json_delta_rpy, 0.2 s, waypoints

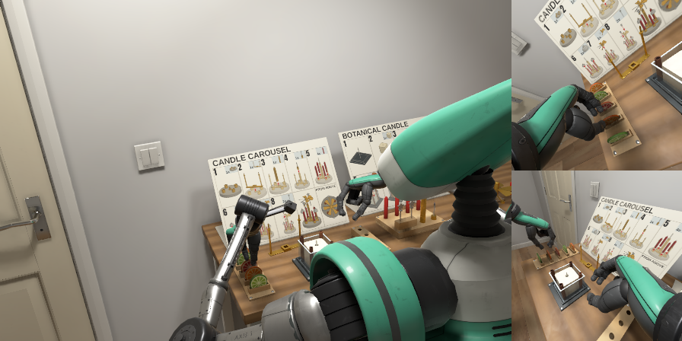R 567 -80 993, -18 51 -84, 85 51 13, 24, tips 15 27 124, 24 66 126, 7 67 125, -10 40 66, -21 39 60. L 553 224 944, 1 1 -100, -100 1 -1, 16, tips 15 -31 124, 24 -62 125, 6 -62 125, -10 -40 66, -21 -39 60. Base. Camera -393 475 1561, 89 -27 -35, -32 -94 -9

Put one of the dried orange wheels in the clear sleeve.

{"right": {"position": {"x": 10.6, "y": -17.8, "z": -0.3}, "rotation": {"roll": 4.8, "pitch": 5.2, "yaw": -6.8}, "thumb": {"thumb_x": 0.0, "thumb_y": -0.1, "thumb_z": 0.0}, "index": {"index_x": 0.0, "index_y": -0.2, "index_z": 0.0}, "middle": {"middle_x": 0.0, "middle_y": 0.3, "middle_z": -0.2}, "ring": {"ring_x": -0.1, "ring_y": 0.5, "ring_z": -0.3}, "little": {"little_x": 0.4, "little_y": -0.1, "little_z": -0.4}}, "left": {"position": {"x": -0.1, "y": -0.1, "z": 0.2}, "rotation": {"roll": -0.1, "pitch": 0.0, "yaw": 0.0}, "grip": 0.17, "thumb": {"thumb_x": 0.1, "thumb_y": 0.1, "thumb_z": 0.0}, "index": {"index_x": 0.1, "index_y": -0.1, "index_z": -0.3}, "middle": {"middle_x": -0.1, "middle_y": -0.1, "middle_z": 0.1}, "ring": {"ring_x": 0.0, "ring_y": -0.1, "ring_z": 0.0}, "little": {"little_x": 0.3, "little_y": 0.0, "little_z": 0.1}}, "base": {"forward": 0.1, "left": 0.1, "turn_left": 0.0}}
